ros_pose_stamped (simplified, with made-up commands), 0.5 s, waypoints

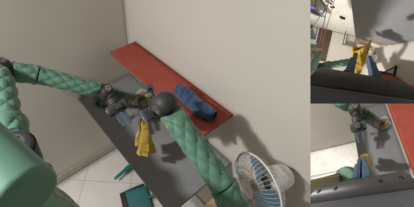R 554 238 393, -4 57 -82, 100 7 0, 2. L 541 414 178, 6 -91 -40, 100 7 0, 30. Base. Camera 208 -330 1164, 39 57 -72, 82 -57 0
right_pose: {position: {x: 0.5538, y: 0.2381, z: 0.3933}, orientation: {x: -0.652, y: -0.697, z: -0.205, w: 0.217}}
right_gripper: {position: 0.0018}
left_pose: {position: {x: 0.5413, y: 0.4137, z: 0.1785}, orientation: {x: 0.571, y: 0.612, z: -0.375, w: 0.398}}
left_gripper: {position: 0.0298}
base: {forward: 0.0000, left: 0.0000, turn_left: 0.000}

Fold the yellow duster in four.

right_pose: {position: {x: 0.5538, y: 0.2381, z: 0.3933}, orientation: {x: -0.652, y: -0.697, z: -0.205, w: 0.218}}
right_gripper: {position: 0.0000}
left_pose: {position: {x: 0.5412, y: 0.4137, z: 0.1785}, orientation: {x: 0.571, y: 0.612, z: -0.375, w: 0.398}}
